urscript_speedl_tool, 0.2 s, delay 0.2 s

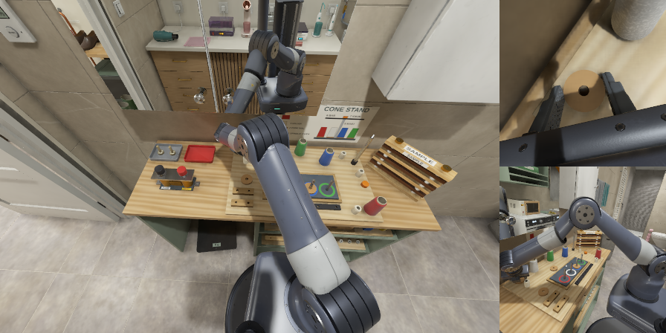R -12 689 619, 37 84 39, 73 -1 -68, 51. Base. Camera 718, 0 80 60, 100 0 0

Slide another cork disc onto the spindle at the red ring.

speedl(in_tool([0.053, 0.077, -0.053, 0.00, 0.00, 0.00]), a=5)
rq_move(157)
set_base([0.000, 0.000, 0.00])
